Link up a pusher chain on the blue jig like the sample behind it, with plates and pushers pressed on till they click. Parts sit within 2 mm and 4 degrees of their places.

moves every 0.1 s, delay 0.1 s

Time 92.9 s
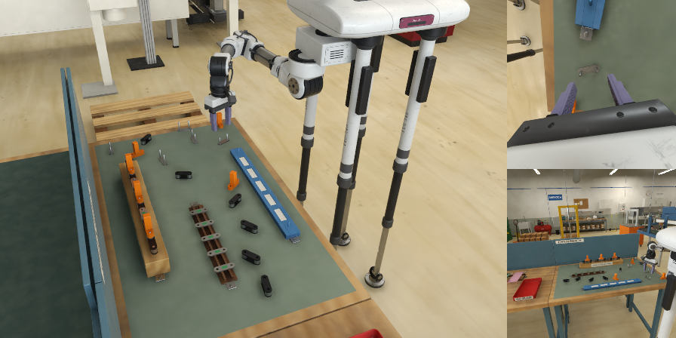C534 R470700614500600500431500428058e488651702

R504527501
R503528501
R502524501
R501518500
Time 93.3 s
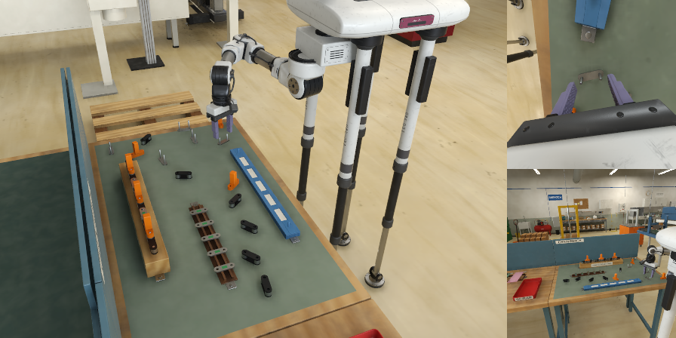C534 R471711615500600500431500428058e488657703

R500510500
hold
hold
R500499500500500500472
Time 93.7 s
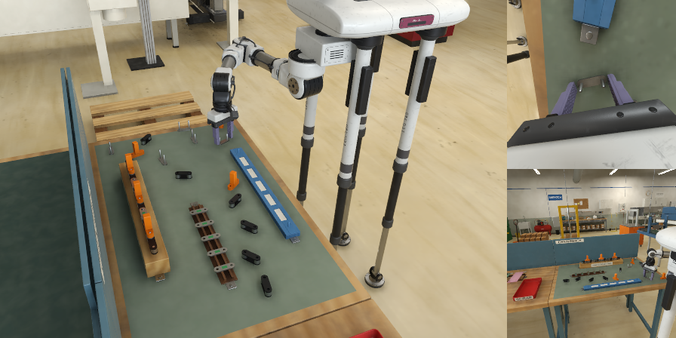C534 R471715615500600500431500428058e488658703

hold
hold
hold
hold
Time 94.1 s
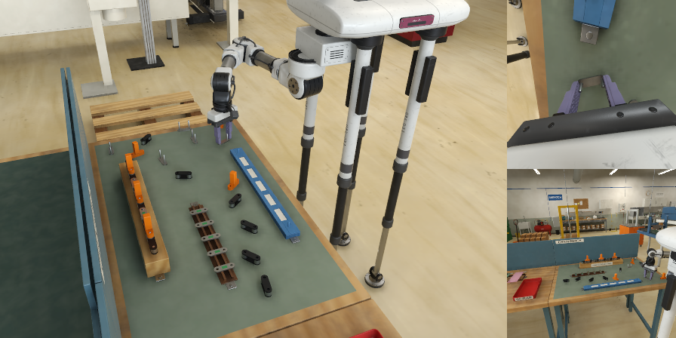C534 R471714615500600500431500428043e488658703

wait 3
R503491493500498500500
R508481483500494500500
R515476468500486499500
R521477457499478498500
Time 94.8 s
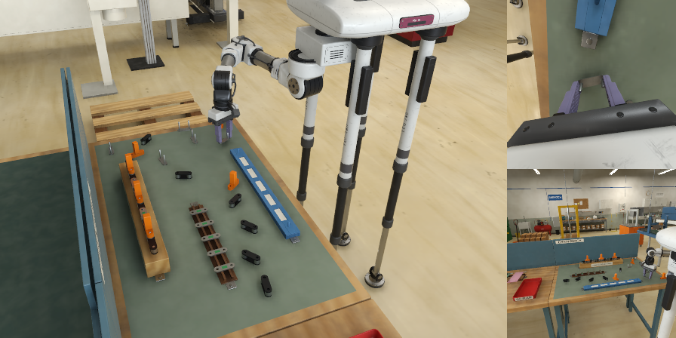C534 R473709610500600500435500424043e482655698

R524482452499472498500
R524488453499469498500
R523493455499469497500
R522497456499469497500
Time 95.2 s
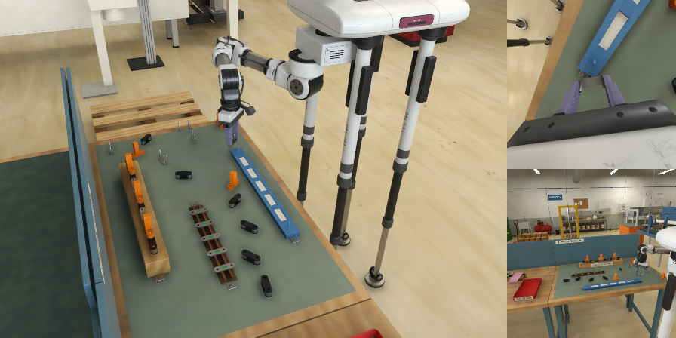C534 R483703591503600500471501404043e467652677

R522500456499469497500
R523503455500469497500
R523506455500472498500
R522509457500476498500
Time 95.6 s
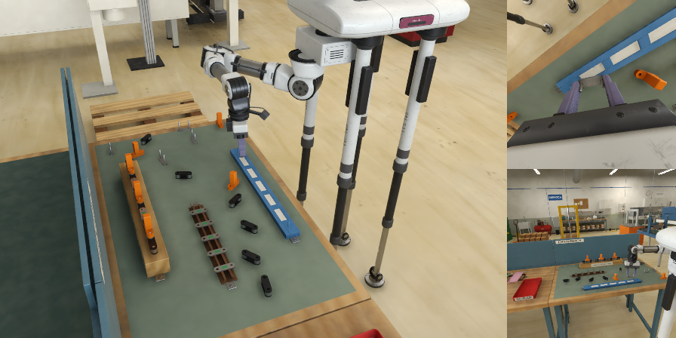C534 R492703572507600502516501401043e458653652

R517508466499483499500
R511507477500490499500
R505504488500496500500
hold
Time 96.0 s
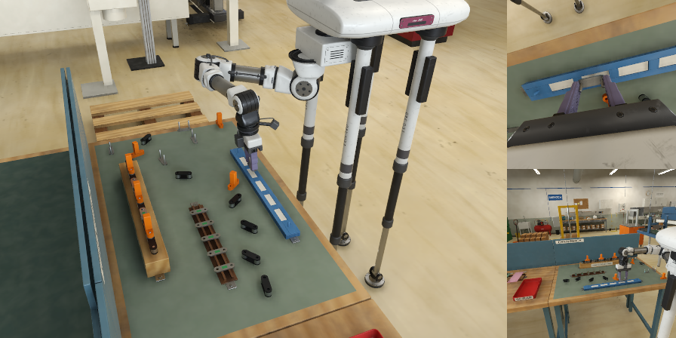C534 R498706559508600504537501407043e456655638

R500500500499500500500
hold
hold
hold
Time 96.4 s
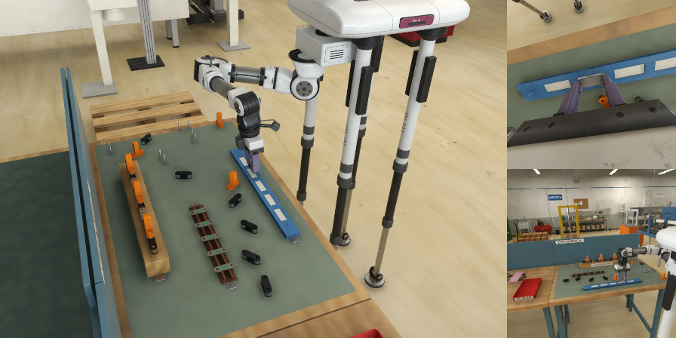C534 R498706559508600503537500407043e456655639

hold
R500504500498500499500
R499508499497501499500
R499510499498501499500
R499508500
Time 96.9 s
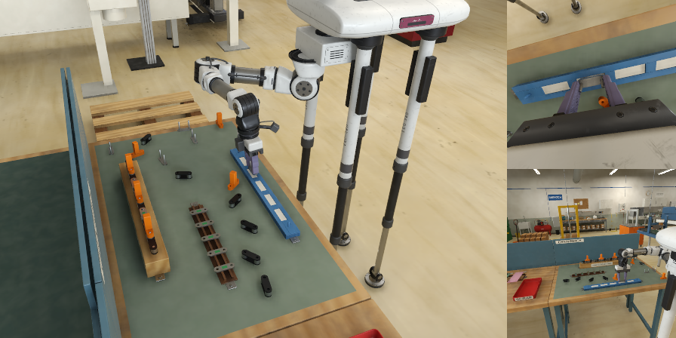C534 R498709559509600500536497407043e456657640

R499505500
R499502501
R498501501
R498501501
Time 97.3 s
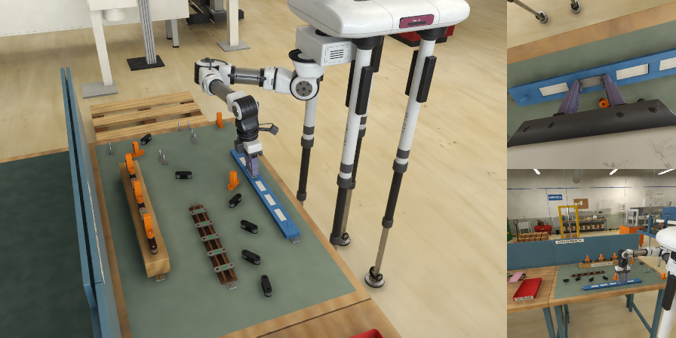C534 R498710559510600500536497407043e456658641

R499501500499500503500
R500501500500500506500
R501501500500500507500
R501501500500500506500
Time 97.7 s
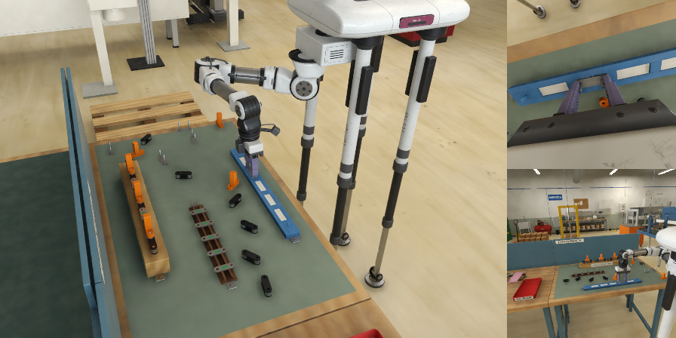C534 R497711559503600500536499407043e456656640

R501501500
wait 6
R500500500500500500510
hold
hold
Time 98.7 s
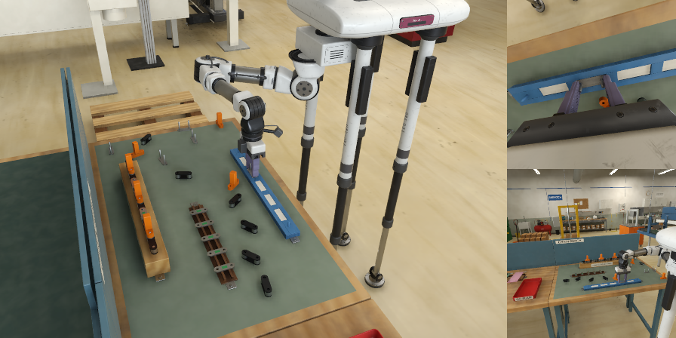C534 R498711559500600500536500407043e456655639

hold
hold
hold
R500494500
R500483500
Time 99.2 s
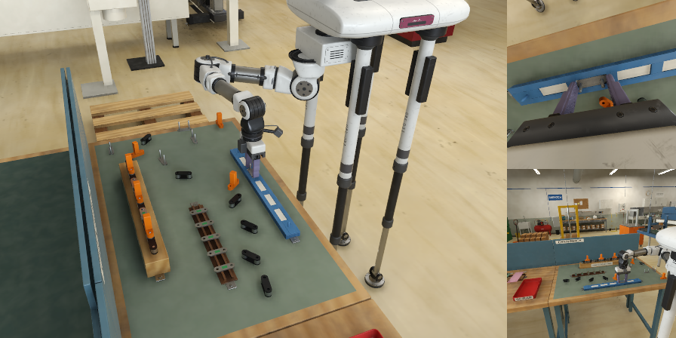C534 R498711559500600500536500407053e456654639

R497469503500501500500
R492456509500503500500
R483457520500507500500
R472472533501514500500e507493543
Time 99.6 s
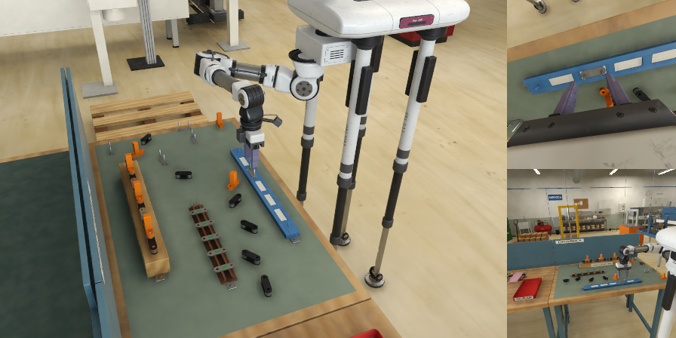C534 R495696561500600500534499406053e458647645

R463489542501520500500
R460500546500525500500
R461506546500528500503
R462508545500530500500
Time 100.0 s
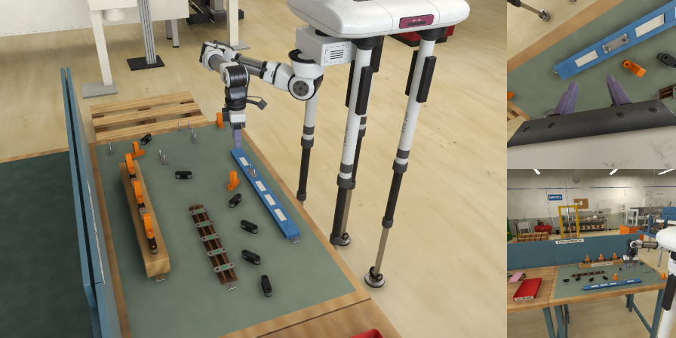C534 R481692579500600500504500400053e464649669

R463508543501530500504
R464507542501530500500
R465507541501530500500
R465507541500530500500
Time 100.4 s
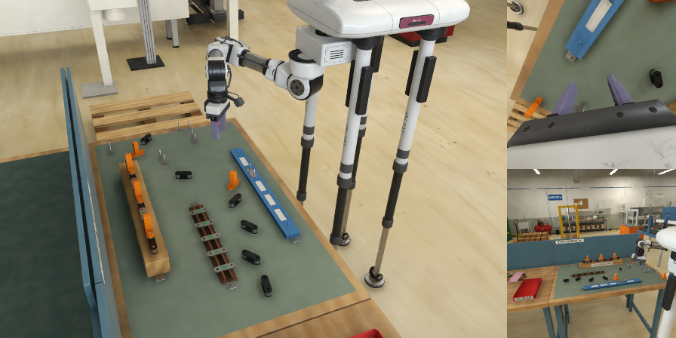C534 R466695597501600500461500408057e474652687

R464507541500530501500
R463507542501530501500
R462508544501529500500
R461508546500528500500
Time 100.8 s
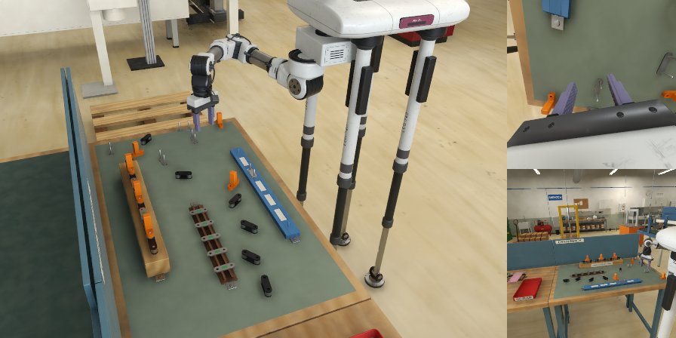C534 R451699615500600500426500433057e484653699

R462508544500525500500
R465507540501520501500
R472506532501514501500
R480504524500509500500
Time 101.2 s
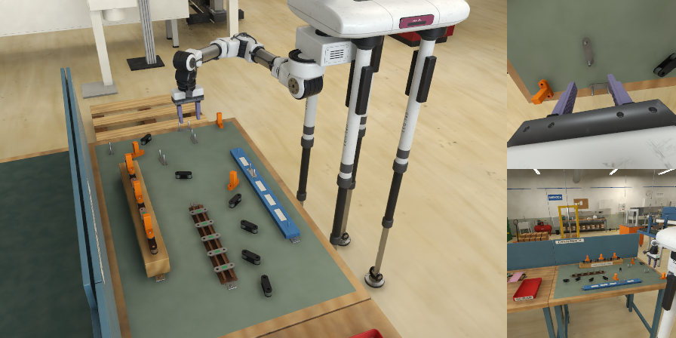C534 R436702633500600500408500462057e489654704

R488502514500505500500
R495501506
hold
hold
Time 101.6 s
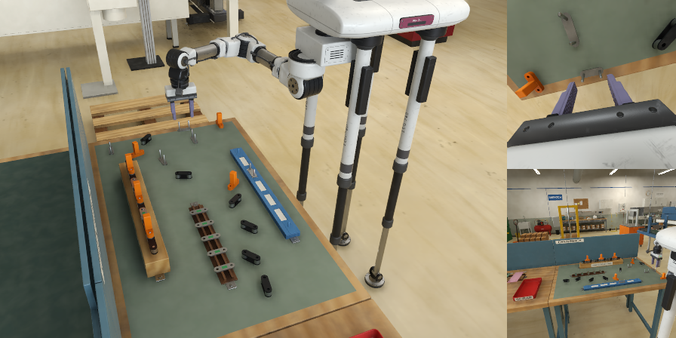C534 R431703638501600500405501468057e490655705

hold
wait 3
R500508500
R500516501
R500522501
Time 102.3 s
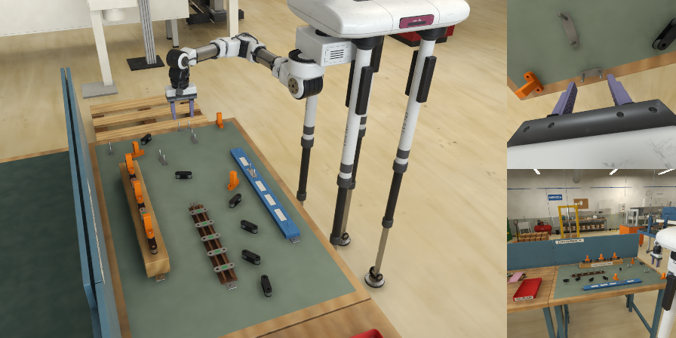C534 R432705638500600500405500467057e490656705

R500523500
R500520500
R500515500
hold
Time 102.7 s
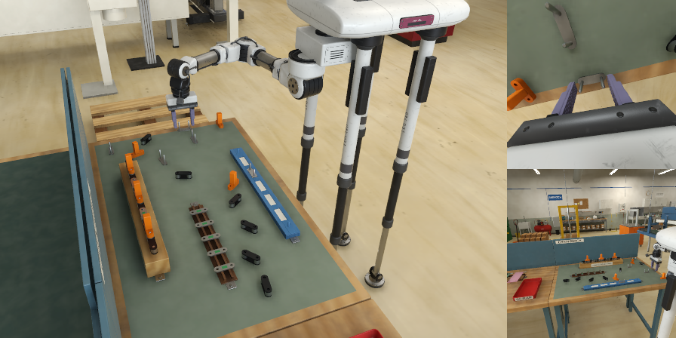C534 R431713638500600500405500467057e490660705

R500502500
hold
R500500500500500500473
hold
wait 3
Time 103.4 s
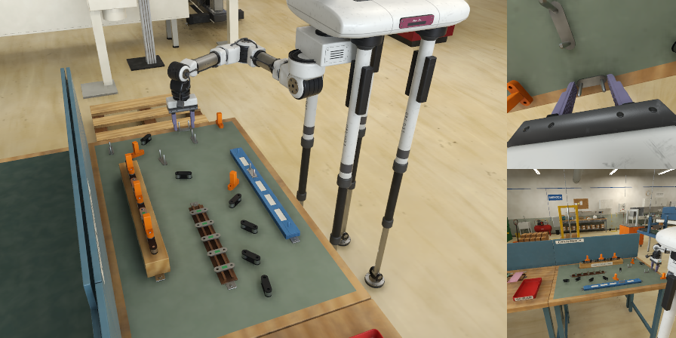C534 R432715638500600500405500467057e490660705

hold
hold
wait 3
R503490497500501500500
R507479493500503500500
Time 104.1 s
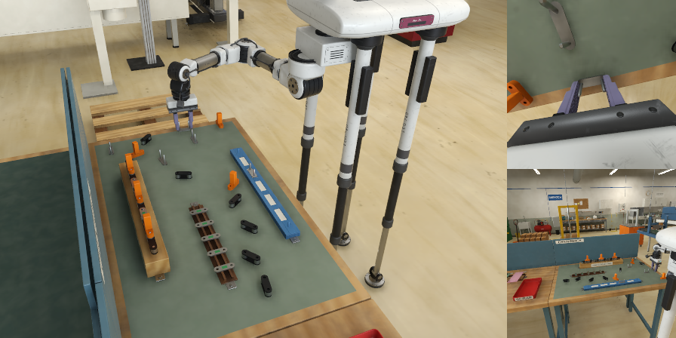C534 R432715638500600500405500467043e490660705

R515469484500508500500
R524466475501513500500e494483493
R532473467501519500500e492483491
R536483463501525500500
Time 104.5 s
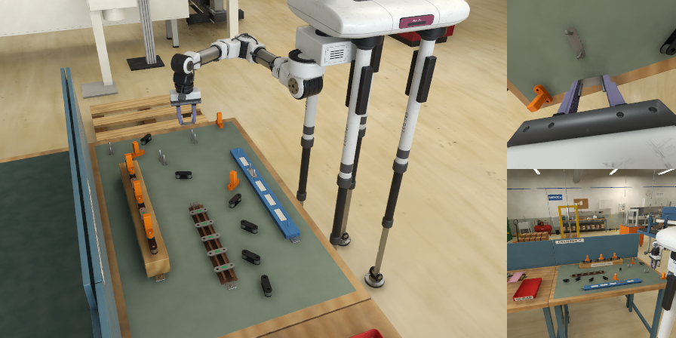C534 R437703632500600501402500478043e489654704

R537491462501528500500
R536496464502529500500
R534499466502529499500
R532500467501529499500
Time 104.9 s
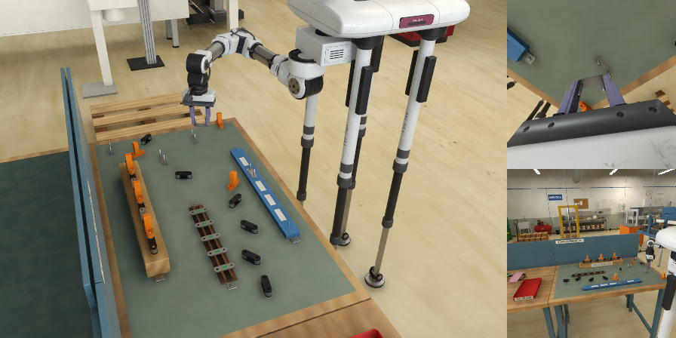C534 R454698615500600504402499521043e483645696

R532500467501530499500
R533500467501530499500
R533501466501529499500
R534502465501529499500
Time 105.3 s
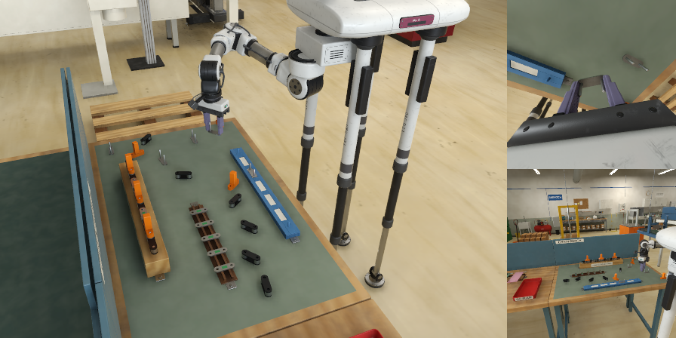C534 R466698602503600505416500555043e478639688

R536503463501529498500e480495466
R538505462500528498500e478504462
R535512464500524499500e480503462
R530516469500518499500
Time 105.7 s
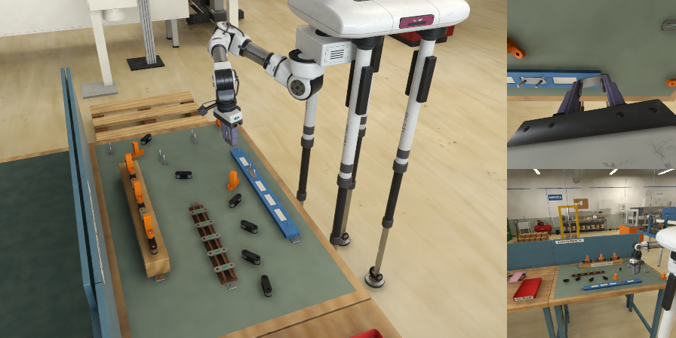C534 R482700585507600504449500586043e468635669

R522517478500512499500
R513514486500507499500
R506508494
hold
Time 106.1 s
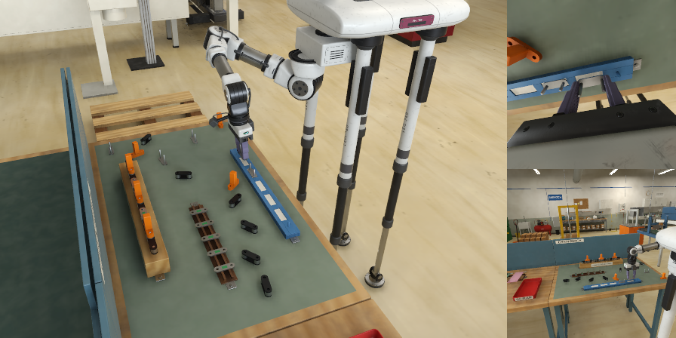C534 R490707576509600504463500593043e465635661

hold
hold
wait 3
R500504500501500502500
R500507501503500503500
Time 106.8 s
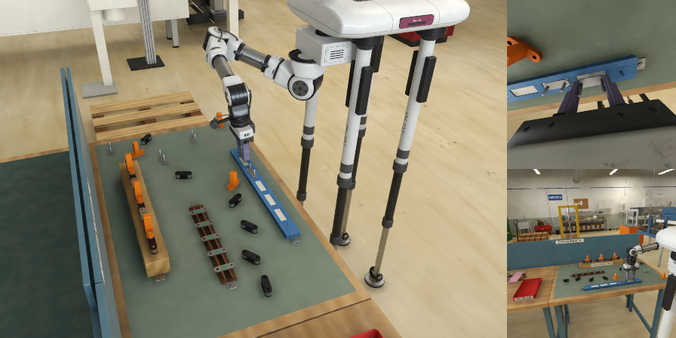C534 R491707576509600504463500593043e465636661

R501508501
R500507500
R500504499
R499502498
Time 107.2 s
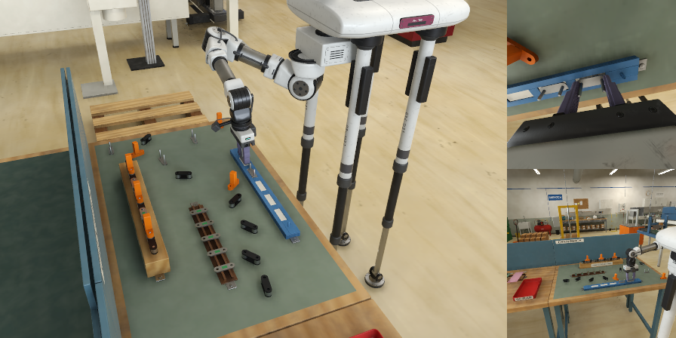C534 R491710577506600506463496593043e464635658

hold
R499501498
R500501499498500502500
R500501499496500504500
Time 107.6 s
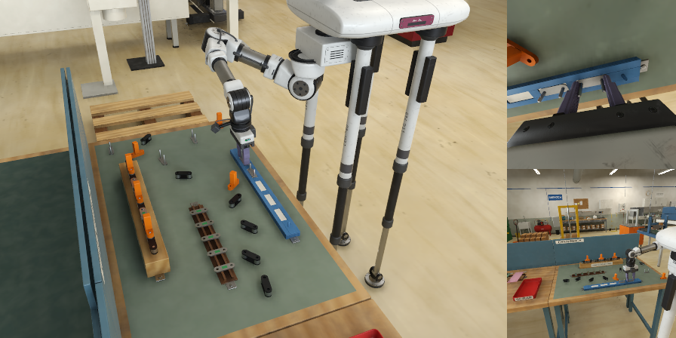C534 R490711576506600506463496593043e464635658

R500501500495500505500
R500501500496500504500
R500501500
R500501500499500501500
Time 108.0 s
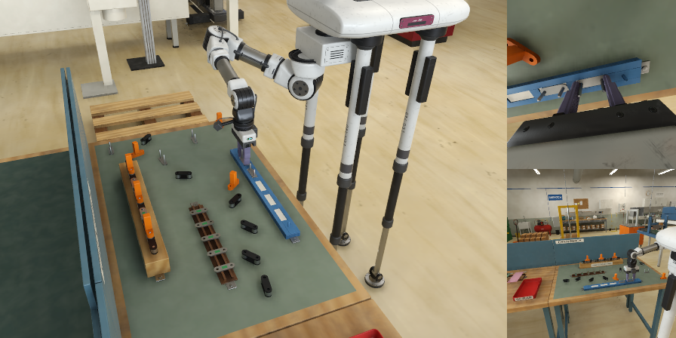C534 R491711576500600501463499593043e465634660

hold
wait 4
R500501500500500500510
R500501500500500500509
hold
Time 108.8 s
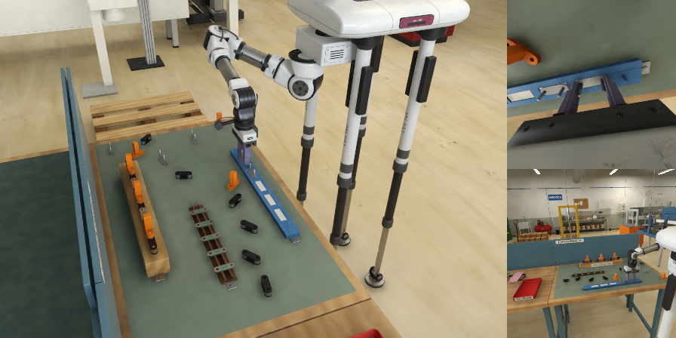C534 R491711576499600500463500593043e465634661

hold
hold
hold
R500494500
